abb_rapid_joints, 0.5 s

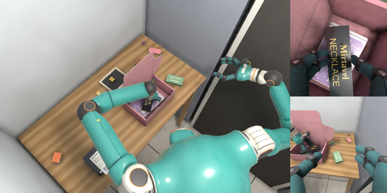R joints 0 56 41 133 92 -63 78, 411 -333 1091, 75 53 -38, 59 -81 2, 71, tips 0 -45 145, 12 43 146, -12 43 146. L joints 97 40 -88 102 70 -64 136, 487 -3 867, 28 -16 -95, -67 -74 -7, 45, tips 0 33 145, 12 -31 146, -12 -28 146. Torso joints 464. Base. Camera -69 269 2023, 43 -19 -88, -36 -93 3
T_ROB_R: MoveAbsJ [0.4,56.3,40.9,132.8,91.8,-63.0,77.7], vmax, fine, tool0;
T_ROB_R: g_MoveTo 71.2;
T_ROB_R: Set_thumb [0.0,-45.1,145.3];
T_ROB_R: Set_index [11.5,43.2,146.4];
T_ROB_R: Set_middle [-11.5,43.2,146.4];
T_ROB_L: MoveAbsJ [96.8,39.6,-87.7,102.4,70.1,-63.9,136.4], vmax, fine, tool0;
T_ROB_L: g_MoveTo 45.3;
T_ROB_L: Set_thumb [0.0,32.7,145.1];
T_ROB_L: Set_index [11.5,-31.0,146.4];
T_ROB_L: Set_middle [-11.5,-28.4,146.3];
Set_torso [463.7];
Set_base [0.0,0.0,0.0];

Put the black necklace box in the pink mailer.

T_ROB_R: MoveAbsJ [0.5,56.3,41.2,132.9,92.0,-63.0,77.8], vmax, fine, tool0;
T_ROB_R: g_MoveTo 70.7;
T_ROB_R: Set_thumb [0.0,-45.3,145.1];
T_ROB_R: Set_index [11.5,43.5,146.4];
T_ROB_R: Set_middle [-11.5,43.5,146.4];
T_ROB_L: MoveAbsJ [95.1,38.4,-89.3,101.1,67.5,-62.1,137.1], vmax, fine, tool0;
T_ROB_L: g_MoveTo 45.0;
T_ROB_L: Set_thumb [0.0,33.9,145.2];
T_ROB_L: Set_index [11.5,-32.1,146.5];
T_ROB_L: Set_middle [-11.5,-29.4,146.3];
